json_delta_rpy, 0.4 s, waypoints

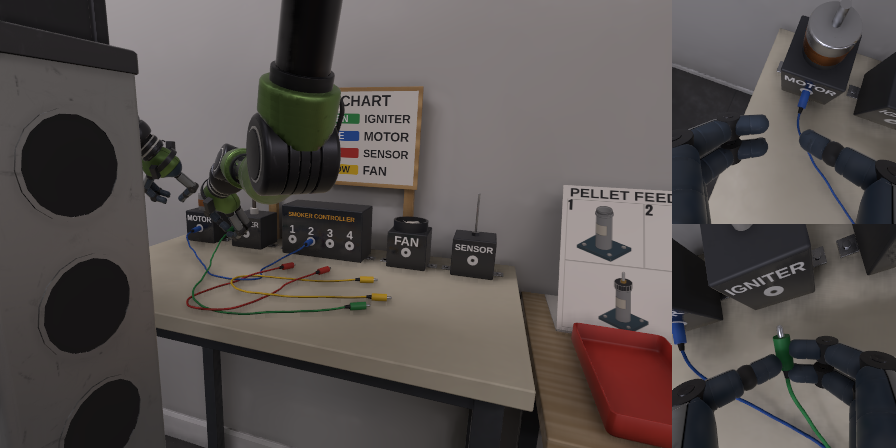R 528 219 58, 49 15 -86, -11 -97 -23, 4, tips 0 -10 126, 12 12 130, -12 10 129. L 522 379 127, 50 18 -85, 28 -96 -4, 25, tips 0 22 130, 12 -21 130, -12 -21 130. Base. Camera -303 -366 312, 91 34 -22, 35 -93 2

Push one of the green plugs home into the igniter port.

{"right": {"position": {"x": 0.6, "y": 1.5, "z": -0.9}, "rotation": {"roll": 0.0, "pitch": 0.0, "yaw": 0.2}, "grip": 0.00, "thumb": {"thumb_x": 0.0, "thumb_y": 15.9, "thumb_z": -11.0}, "index": {"index_x": 0.0, "index_y": -15.8, "index_z": -9.1}, "middle": {"middle_x": 0.0, "middle_y": -13.9, "middle_z": -8.3}}, "left": {"position": {"x": -0.3, "y": -0.6, "z": 0.4}, "thumb": {"thumb_x": 0.0, "thumb_y": 0.1, "thumb_z": -0.3}, "index": {"index_x": 0.0, "index_y": -0.8, "index_z": 0.2}, "middle": {"middle_x": 0.0, "middle_y": 0.1, "middle_z": -0.1}}, "base": {"forward": -0.2, "left": 0.0, "turn_left": 0.0}}
